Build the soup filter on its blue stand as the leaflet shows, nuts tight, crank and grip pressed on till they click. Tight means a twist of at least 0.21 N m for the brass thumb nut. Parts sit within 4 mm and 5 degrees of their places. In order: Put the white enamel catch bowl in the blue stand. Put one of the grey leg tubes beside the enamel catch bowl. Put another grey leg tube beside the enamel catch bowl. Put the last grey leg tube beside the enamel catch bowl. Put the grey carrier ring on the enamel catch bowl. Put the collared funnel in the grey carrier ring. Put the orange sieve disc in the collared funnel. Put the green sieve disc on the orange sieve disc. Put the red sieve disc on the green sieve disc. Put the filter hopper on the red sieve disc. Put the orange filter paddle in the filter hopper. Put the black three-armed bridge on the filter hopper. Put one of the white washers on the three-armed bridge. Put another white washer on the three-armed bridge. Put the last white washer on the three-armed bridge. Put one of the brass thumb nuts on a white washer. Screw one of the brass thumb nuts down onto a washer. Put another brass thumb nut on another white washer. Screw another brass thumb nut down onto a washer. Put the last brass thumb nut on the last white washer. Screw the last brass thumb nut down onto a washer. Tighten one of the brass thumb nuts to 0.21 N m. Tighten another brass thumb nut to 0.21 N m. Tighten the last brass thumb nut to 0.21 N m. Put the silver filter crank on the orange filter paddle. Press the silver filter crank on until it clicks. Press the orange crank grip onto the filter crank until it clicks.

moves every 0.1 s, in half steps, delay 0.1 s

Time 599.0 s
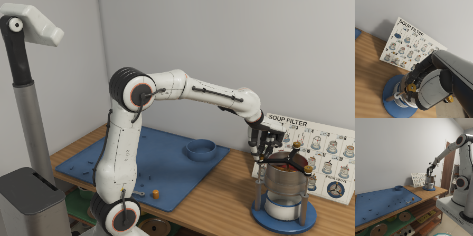C525 R572691570500600501576500565016t519540676i534576677m509579678r486561579l469560572e468592490

R501498498498526499500
R502498496498526499500
R502498496500526500500
R502498496500524500500
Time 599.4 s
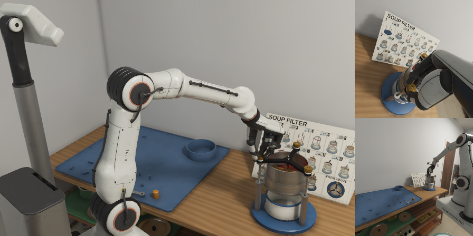C525 R572691569500600500588500548016t519540676i534576677m509579678r486561579l469560572e466592491

R502498496498524499500
R499498497500500500500
Rt514536487i495484493
hold
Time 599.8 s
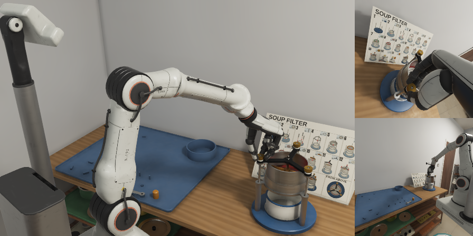C525 R572691569500600501591500541016t519540676i535577677m509579678r486561579l469560572e466592491

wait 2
Rt512534489i496484493m499482491
Rt506517496i498492497m499491496
Rt500500499i501500500m499500500
Rt500499500i500501500m499501500
Rt501499500i500502500m500501500
